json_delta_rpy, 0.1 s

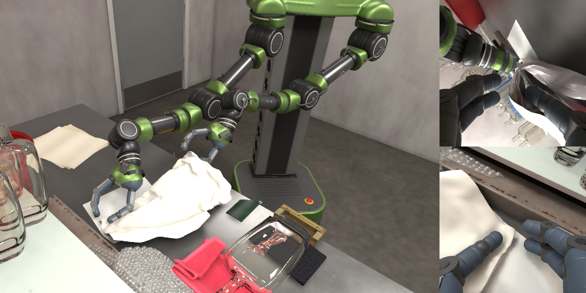R 727 -756 779, 79 -43 -44, -29 -89 34, 23, tips 0 -20 146, 12 20 146, -12 20 146. L 545 -533 846, 49 -83 -25, 43 49 -76, 27, tips 0 23 145, 12 -21 146, -12 -21 146. Camera 1350 -570 1403, -83 13 -55, 11 99 7

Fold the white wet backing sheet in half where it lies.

{"right": {"grip": 0.22}, "left": {"position": {"x": 0.7, "y": -0.6, "z": -0.3}, "grip": 0.22}}
